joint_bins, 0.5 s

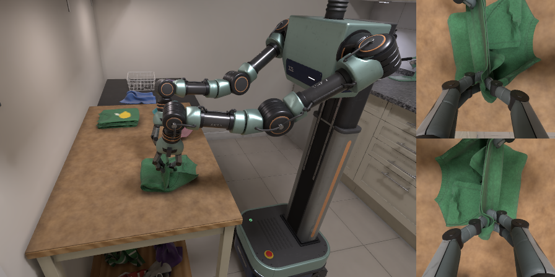R joints 47 -12 49 5 -90 2, 653 -64 94, 7 24 -97, 99 11 10, 0, tips 0 -5 145, 12 10 148, -12 12 145. L joints 46 -10 50 5 -89 -6, 659 84 93, 9 -23 -97, -97 21 -14, 0, tips 0 5 145, 12 -8 147, -12 -12 146. Torso joints 742. Base. Camera 728 799 632, -25 -83 -50, -96 26 5

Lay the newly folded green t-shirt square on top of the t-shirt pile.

107 128 152 132 121 125 0 128 128 128 128 128 128 128 128 128 105 126 156 123 121 128 0 128 128 128 128 128 128 128 128 128 128 128 128 128
